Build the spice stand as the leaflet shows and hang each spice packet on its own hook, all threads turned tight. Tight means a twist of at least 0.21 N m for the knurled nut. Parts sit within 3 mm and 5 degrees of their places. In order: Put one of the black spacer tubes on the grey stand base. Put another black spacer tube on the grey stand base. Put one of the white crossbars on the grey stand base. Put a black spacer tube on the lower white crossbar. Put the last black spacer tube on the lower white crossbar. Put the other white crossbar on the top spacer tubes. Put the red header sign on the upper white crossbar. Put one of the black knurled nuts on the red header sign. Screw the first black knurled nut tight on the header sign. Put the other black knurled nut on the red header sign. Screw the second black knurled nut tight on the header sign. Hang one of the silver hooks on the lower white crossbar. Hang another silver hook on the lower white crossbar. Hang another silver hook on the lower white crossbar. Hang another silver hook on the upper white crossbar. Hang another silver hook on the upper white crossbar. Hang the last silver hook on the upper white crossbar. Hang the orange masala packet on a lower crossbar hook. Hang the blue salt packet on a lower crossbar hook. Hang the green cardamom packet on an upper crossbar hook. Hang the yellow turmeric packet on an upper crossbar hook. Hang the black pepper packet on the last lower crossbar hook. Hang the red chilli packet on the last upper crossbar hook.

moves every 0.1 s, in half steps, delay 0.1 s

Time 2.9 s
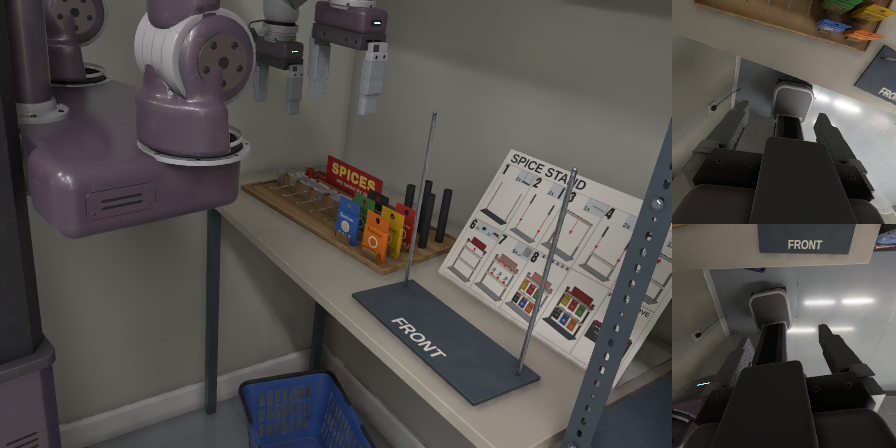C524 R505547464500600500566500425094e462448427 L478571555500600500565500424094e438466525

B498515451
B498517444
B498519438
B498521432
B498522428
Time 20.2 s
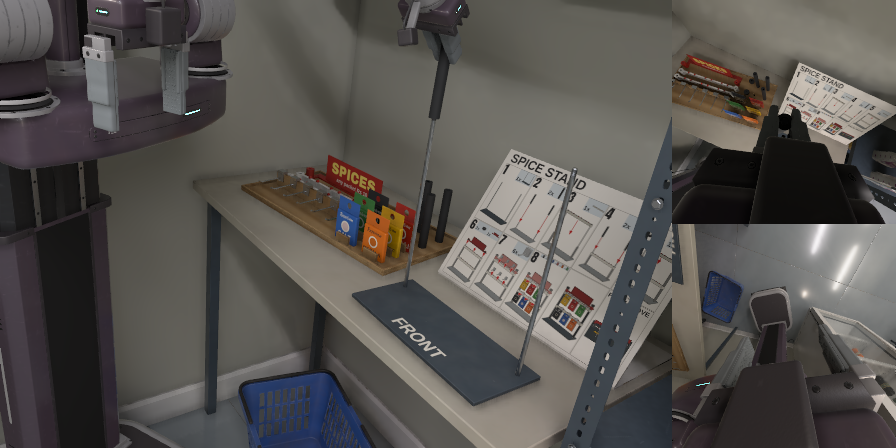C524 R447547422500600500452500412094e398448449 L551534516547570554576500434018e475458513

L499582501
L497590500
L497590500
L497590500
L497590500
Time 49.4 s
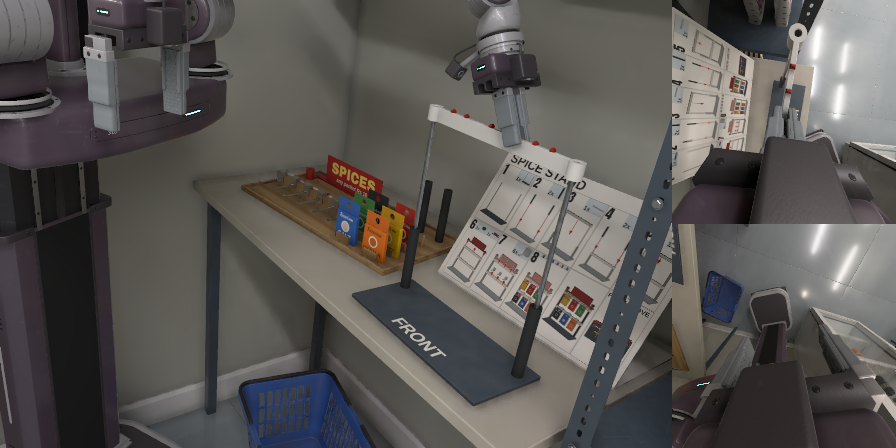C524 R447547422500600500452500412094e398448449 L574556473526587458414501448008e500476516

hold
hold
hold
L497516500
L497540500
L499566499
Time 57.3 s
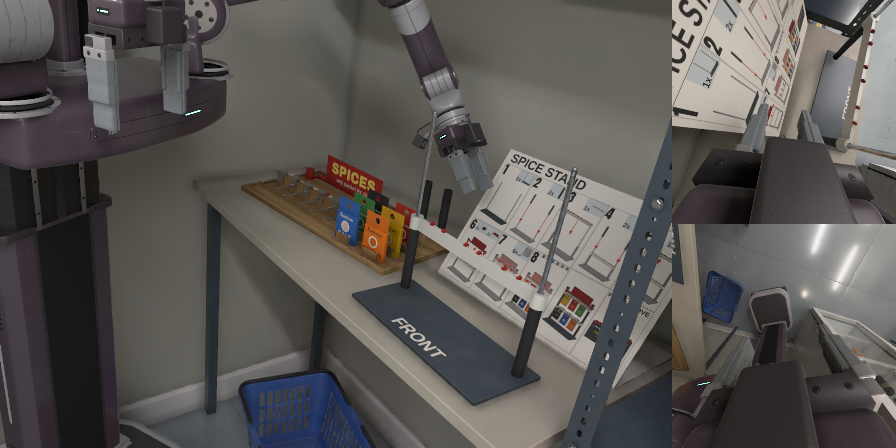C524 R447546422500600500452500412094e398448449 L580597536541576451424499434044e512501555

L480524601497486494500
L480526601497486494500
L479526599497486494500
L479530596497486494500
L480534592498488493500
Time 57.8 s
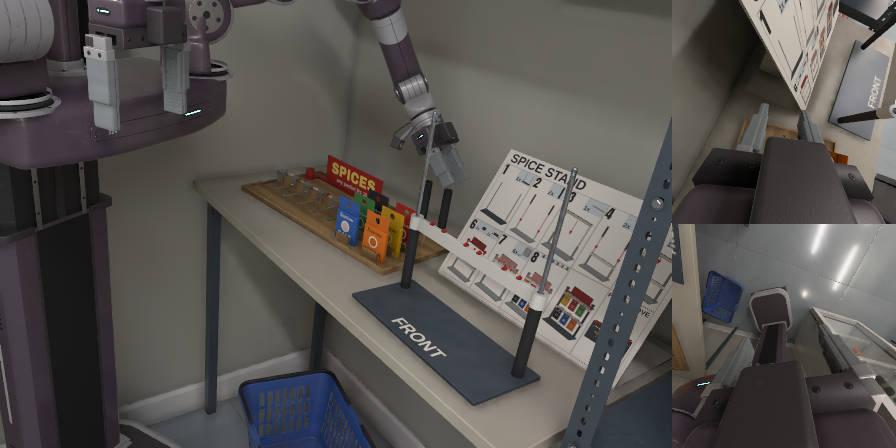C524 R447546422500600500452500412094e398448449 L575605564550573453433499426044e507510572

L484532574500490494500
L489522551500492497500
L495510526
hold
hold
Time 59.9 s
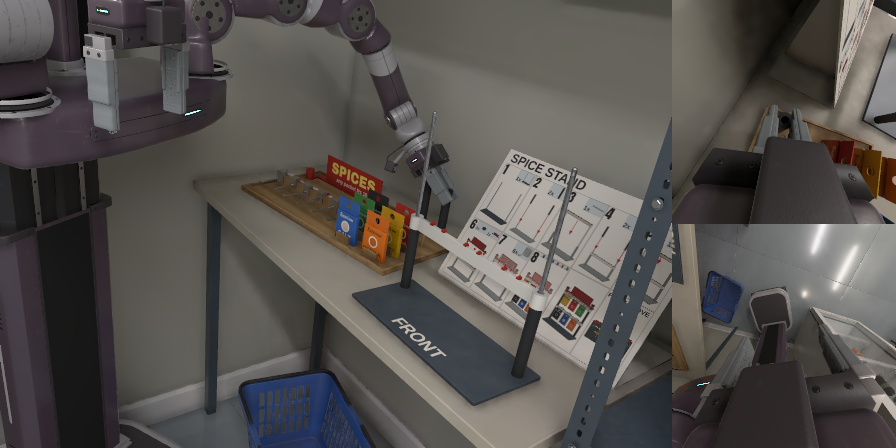C524 R447546422500600500452500412094e398448449 L578619573556571457438501421019e508526575

hold
hold
L499476499
L499452499
L496436496
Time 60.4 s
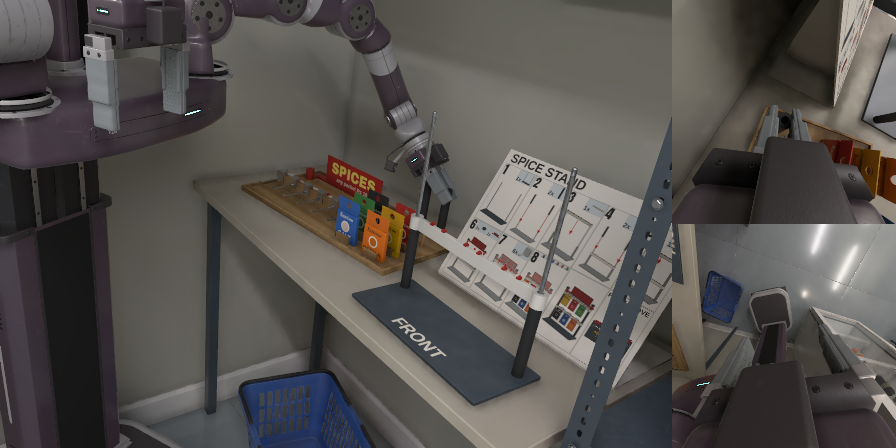C524 R447546422500600500452500412094e398448449 L579616573556571457439501421019e507521575

L491428492500500500500
L486418478501496501500
L478412462500492503500
L471412447501492504500
L465414438501494504500
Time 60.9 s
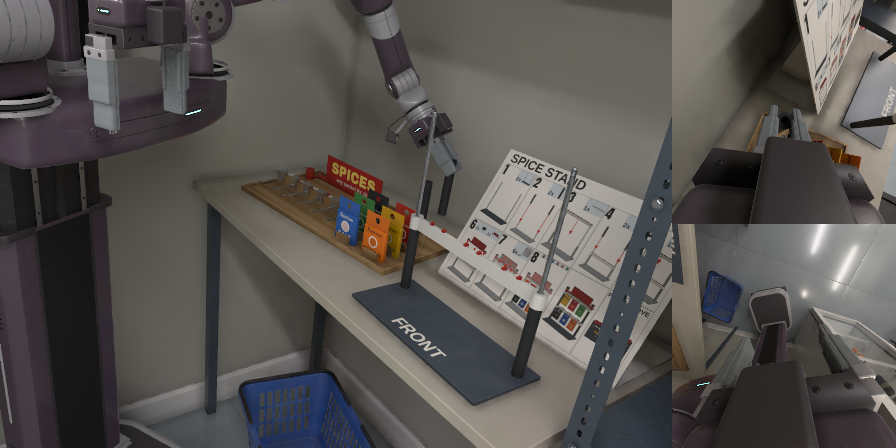C524 R447546422500600500452500412094e398448449 L575596567558572461442501418019e504497568

L459414436500494503500
L459416436500494503500
L460416438500492503500
L460414438500492503500
L461414440499494501500
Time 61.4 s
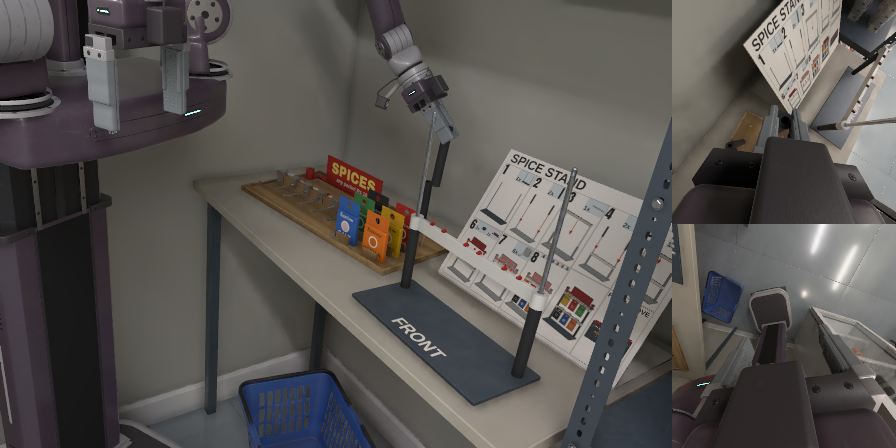C524 R447546422500600500452500412094e398448449 L565574551559574466449501414019e492473554

L462412441499494501500
L462408444499494501500
L464408445500494500500
L467408445499494499500
L467406445497494497500
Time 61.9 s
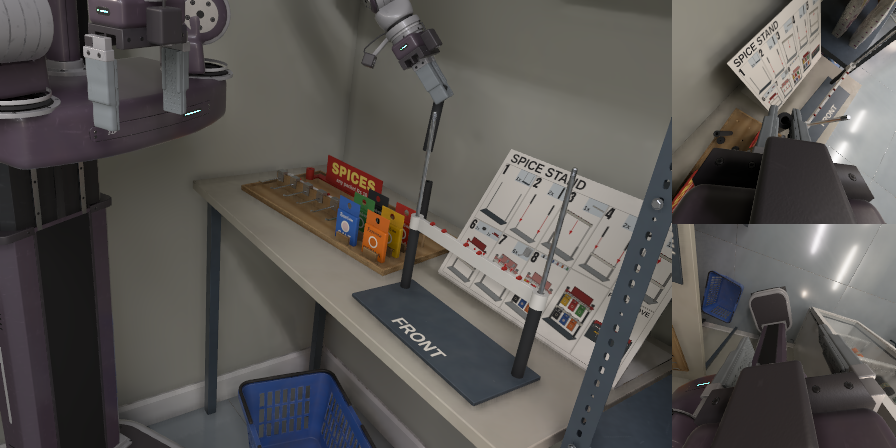C524 R447547422500600500452500412094e398448449 L556550536561574471455501411019e473455541

L467406445497494497500
L470410448497494497500
L477428458497496497500
L483448469497496497500
L491472483497498497500
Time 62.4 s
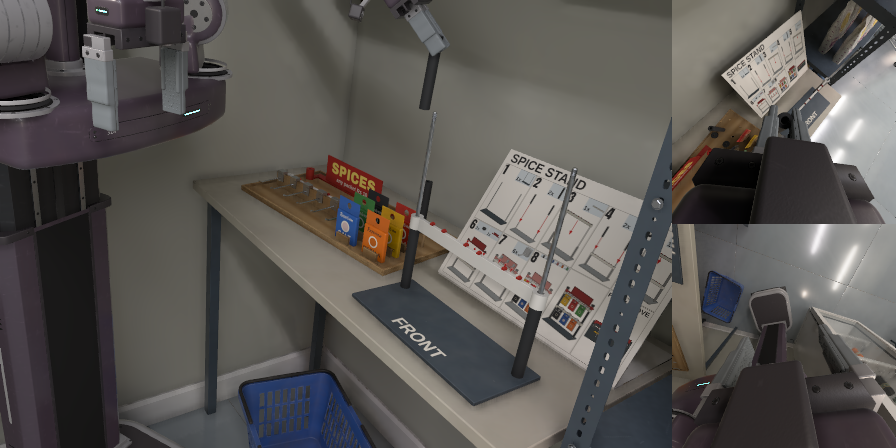C524 R447547422500600500452500412094e398448449 L548528523565571473461501408019e453448534

L497488494
hold
hold
hold
hold
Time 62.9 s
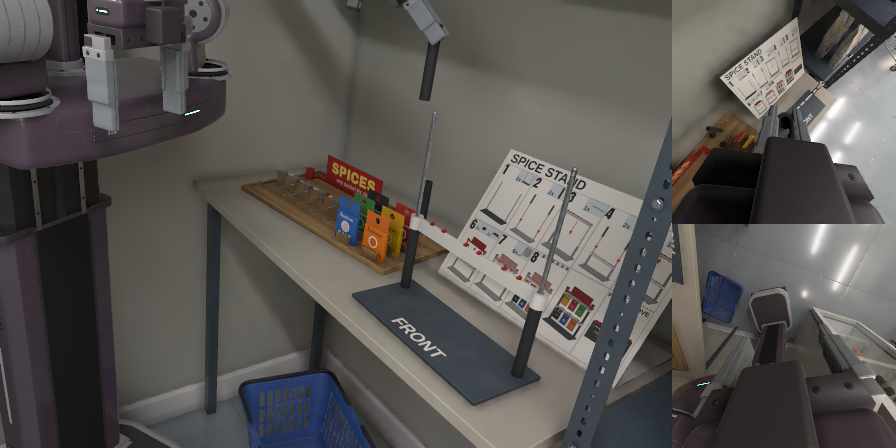C524 R447546422500600500452500412094e398448449 L548526522566570472461500408019e452448534

L499498499
L500498497
hold
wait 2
L507500482
L516504463
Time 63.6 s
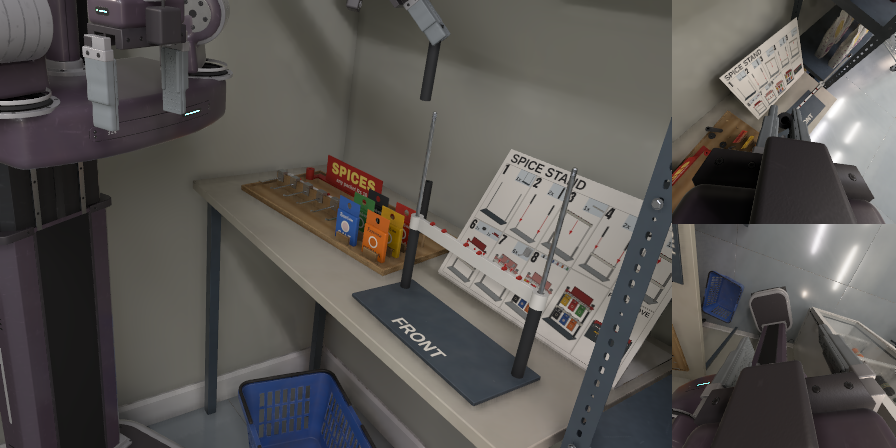C524 R447546422500600500452500412094e398448449 L549526520566570472461500408019e453448534

L518510462
L514518472500500500500
L507520484
L500520497
L497512503
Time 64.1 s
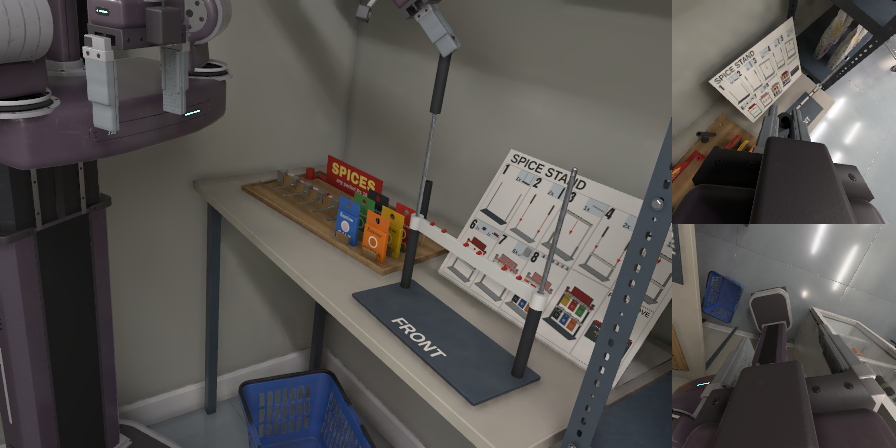C524 R447547422500600500452500412094e398448449 L552531514566570473461500408019e459449532

hold
hold
hold
L499520499
L499546499
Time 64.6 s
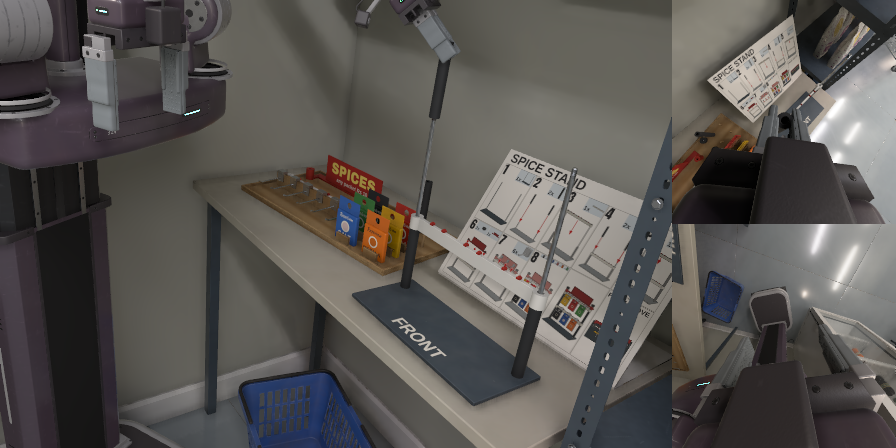C524 R447546422500600500452500412094e398448449 L552533514566570473461500408019e460450532

L499570501e542524497
Re500500500 L497584503e547538498
L499592501
L499594501501500499500
L497594503
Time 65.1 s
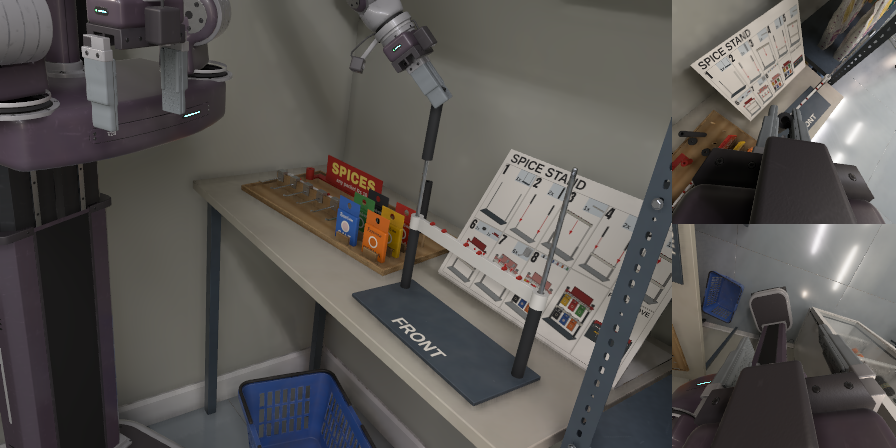C524 R447546422500600500452500412094e398448449 L552556513565570472461500408019e472461532

L499592504
Re500498500 L500584503e541560498
L500574503500498500500
L499554504
L499534504
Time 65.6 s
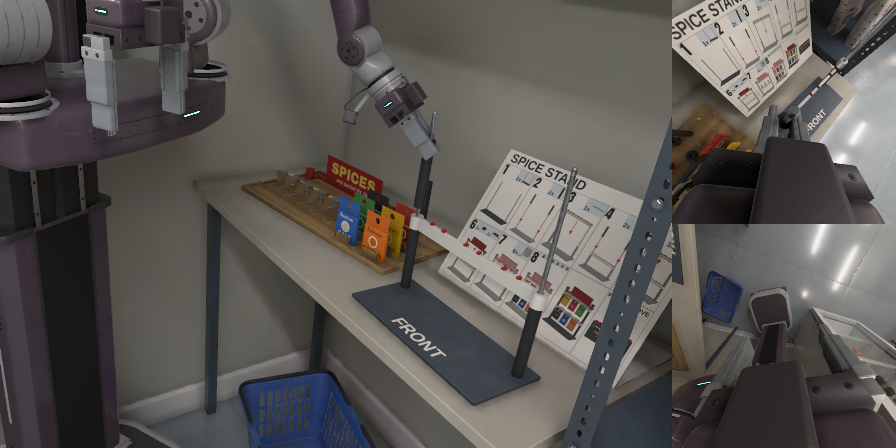C524 R447547422500600500452500412094e398448449 L552577513566570473461500408018e483475531

L500514503
hold
L500500503
hold
L499500504500500500517
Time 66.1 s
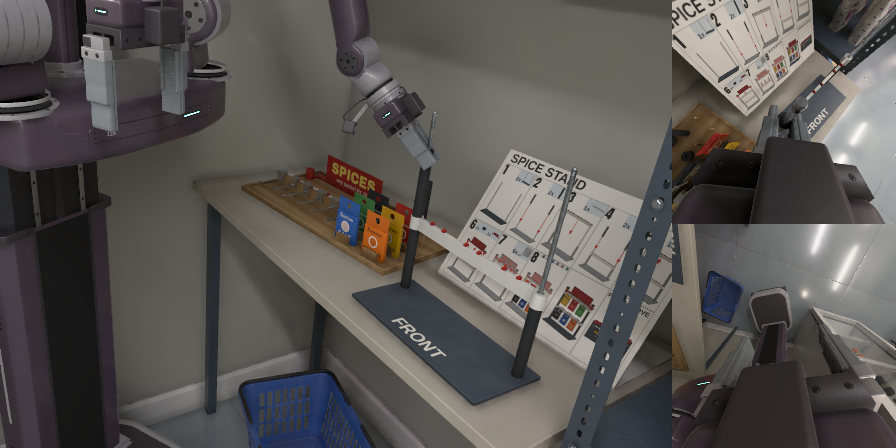C524 R447547422500600500452500412094e398448449 L552579513566570473461500408018e484477531

hold
hold
hold
hold
hold
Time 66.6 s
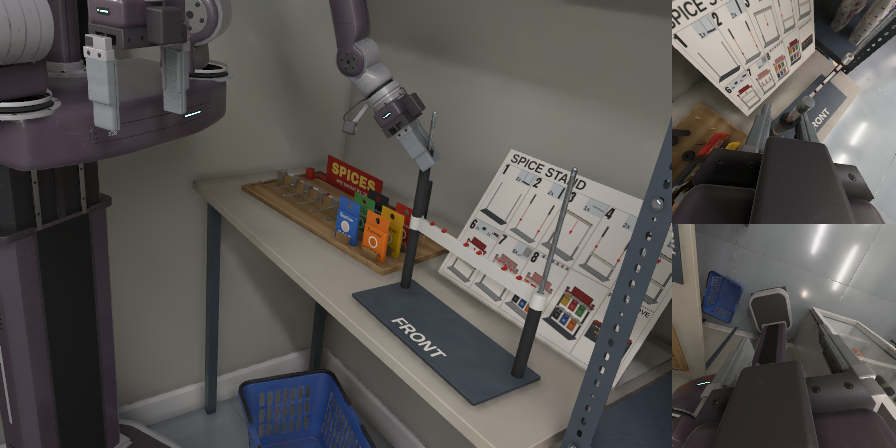C524 R447546422500600500452500412094e398448449 L552580514566570473461500408035e484477531

hold
L479488507
L458480518
L454480522
L459486525499500499500
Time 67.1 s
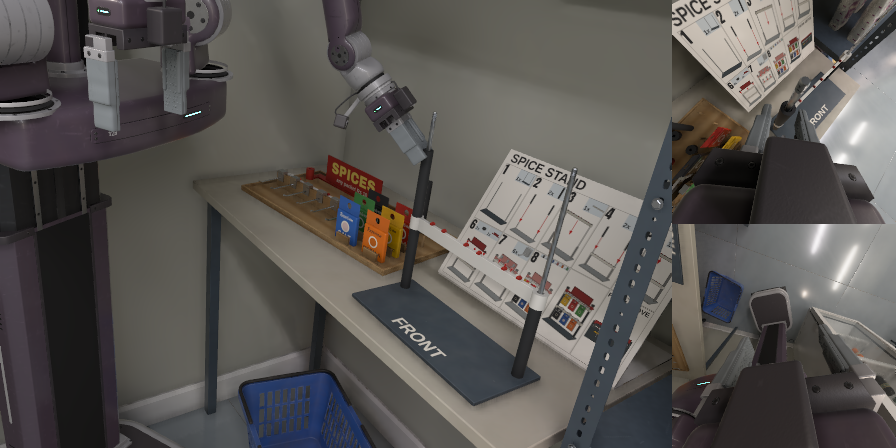C524 R447547422500600500452500412094e398448449 L545577517566570473461500408035e479473533

L474500536497500497500
L488516550496500496508
L502532569497500494500
L513544588497498494500
L517550595496496493500
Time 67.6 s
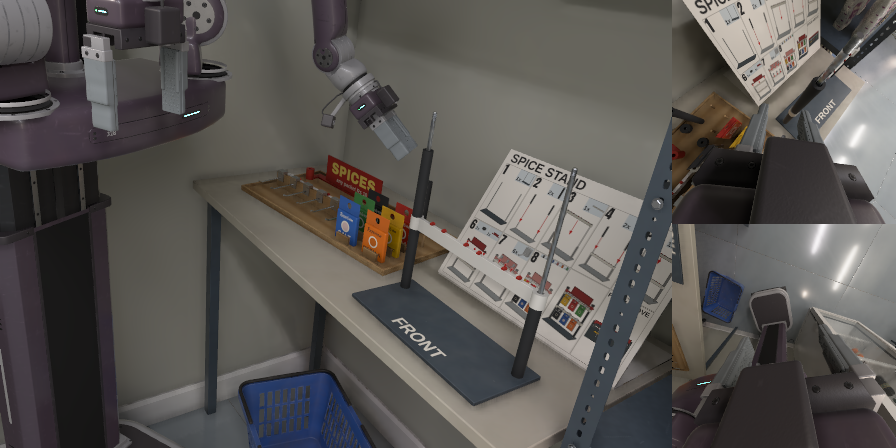C524 R447547422500600500452500412094e398448449 L543583533569567471461499408043e483479545

L520550594497496492500
L520550594498498490500
L520548594498498490500
L520548594497496492500
L521550596497496492500
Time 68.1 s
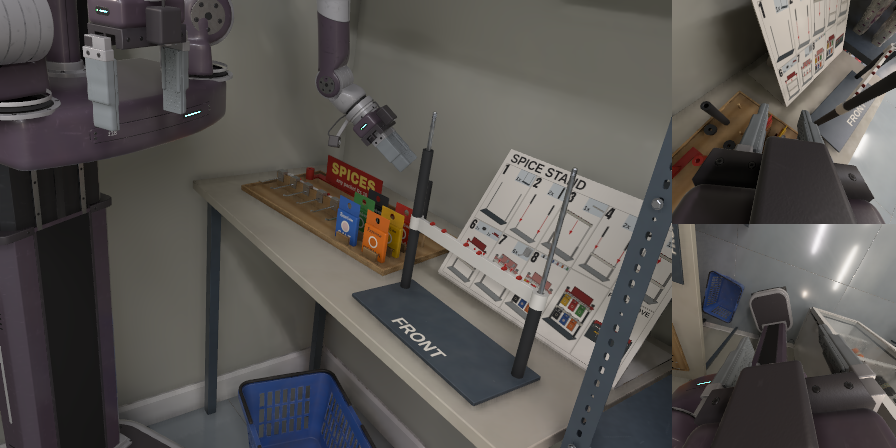C524 R447546422500600500452500412094e398448449 L549597558574560469463499407043e489496566

L521552596498496490500
L524552593498496490500
L530554587498496490500
L532556579498496490500
L531548560500496492500
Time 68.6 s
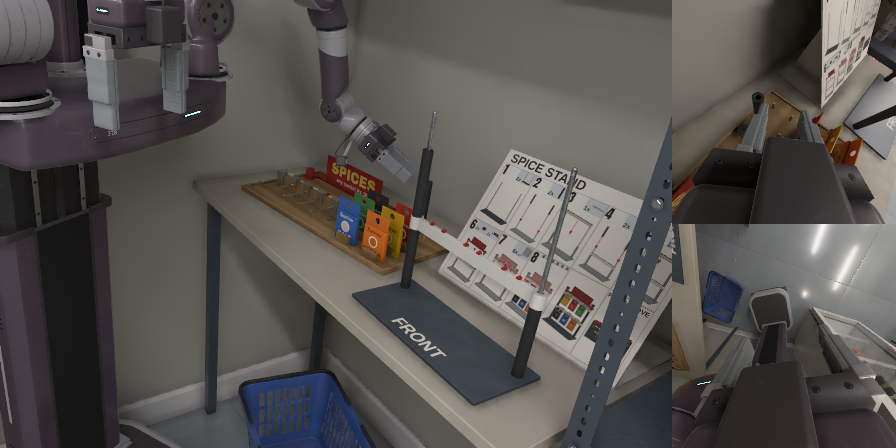C524 R447546422500600500452500412094e398448449 L556612583579552469464499407043e490518582

L526534539500496494500
L516516521
L506504506501498499500
hold
hold
